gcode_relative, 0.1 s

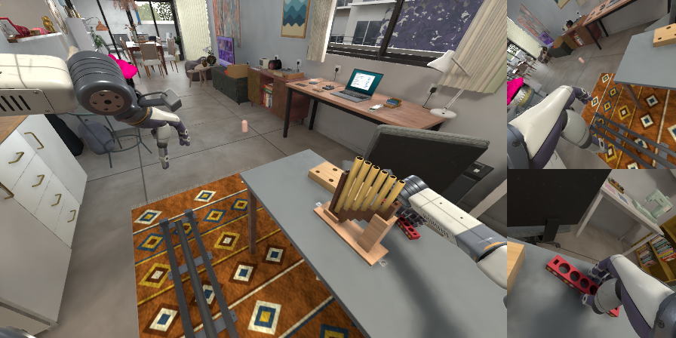R 702 -418 774, 6 3 -100, 42 -91 0, 24, tips 17 25 124, 23 65 126, 5 64 125, -12 62 122, -28 61 109. L 490 321 1092, 3 0 -100, -100 -8 -3, 89, tips 14 5 125, 23 -99 125, 7 -99 125, -10 -40 66, -22 -39 59. Base. Camera 134 21 1359, 77 19 -62, 24 -97 0

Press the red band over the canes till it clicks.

T1 G91 G1 X-1.1 Y0.5 Z14.7 A0.0 B0.0 C1.0 S9.2
T2 G91 G1 X0.0 Y0.0 Z0.0 A0.0 B0.0 C0.0 S89.6
